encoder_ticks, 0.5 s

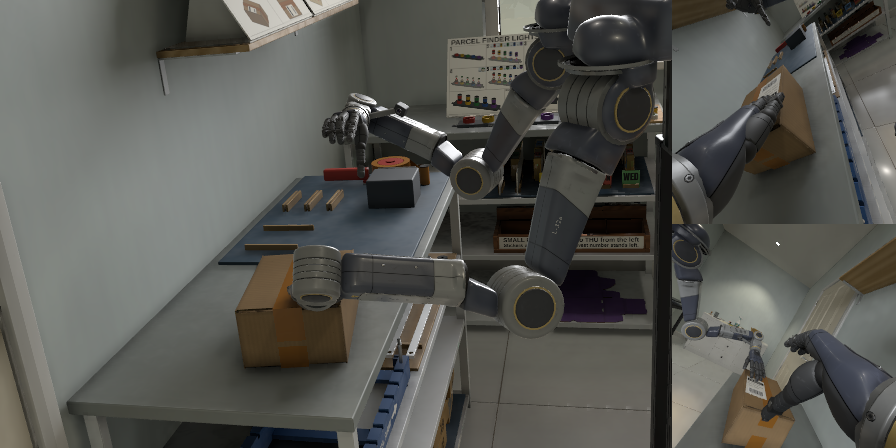R joints 28 41 -3 71 99 -110 -61, 482 -176 261, -2 79 -61, 12 61 78, 96, tips 15 -12 123, 21 106 124, 4 106 126, -13 107 122, -28 104 102. L joints 31 35 -18 70 64 -99 -82, 513 193 69, 7 -25 -97, -18 95 -26, 30, tips 55 -104 74, 27 -144 96, 4 -154 101, -18 -145 98, -40 -123 85. Torso joints 548. Base. Camera 317 1367 668, 13 -93 -33, -99 -10 -11
2366,2514,2010,2857,3179,795,1353,96,15,-12,123,21,106,124,4,106,126,-13,107,122,-28,104,102,2399,2447,1838,2841,2774,923,1119,30,55,-104,74,27,-144,96,4,-154,101,-18,-145,98,-40,-123,85,548,0,0,2048

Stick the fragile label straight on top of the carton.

2365,2515,2010,2857,3179,796,1354,96,15,-13,123,21,106,124,4,106,126,-13,107,122,-28,105,102,2401,2465,1833,2855,2750,901,1153,14,55,-104,75,27,-139,101,4,-128,122,-18,-143,99,-40,-123,85,547,0,0,2048
